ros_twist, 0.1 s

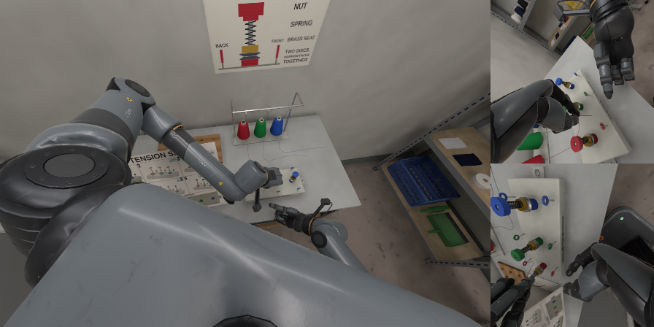R 294 -19 85, 7 100 -4, 10 -5 -99, 5, tips 17 32 124, 25 62 125, 6 44 75, -13 40 66. L 360 36 122, 12 26 -96, -62 77 14, 0, tips 16 -42 123, 24 -51 125, 6 -44 69, -13 -41 61. Base. Head 22 62. Camera 110 23 742, 44 17 -88, 37 -93 0

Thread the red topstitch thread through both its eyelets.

right_twist: {linear: {x: -0.011, y: 0.025, z: -0.036}, angular: {x: -0.15, y: 0.49, z: -0.51}}
right_gripper: {position: 0.004}
right_thumb: {thumb_x: 0.000, thumb_y: 0.000, thumb_z: 0.000}
right_index: {index_x: 0.000, index_y: 0.000, index_z: 0.000}
right_middle: {middle_x: 0.000, middle_y: 0.000, middle_z: 0.000}
right_ring: {ring_x: 0.000, ring_y: 0.000, ring_z: 0.000}
left_twist: {linear: {x: 0.008, y: 0.017, z: -0.032}, angular: {x: 0.40, y: -0.17, z: -0.47}}
left_gripper: {position: 0.000}
left_thumb: {thumb_x: 0.000, thumb_y: 0.000, thumb_z: 0.000}
left_index: {index_x: 0.000, index_y: 0.000, index_z: 0.000}
left_middle: {middle_x: 0.000, middle_y: 0.000, middle_z: 0.000}
left_ring: {ring_x: 0.000, ring_y: 0.000, ring_z: 0.000}
cmd_vel: {linear: {x: 0.000, y: 0.000}, angular: {z: 0.00}}
head: {pan: 0.00, tilt: 0.00}
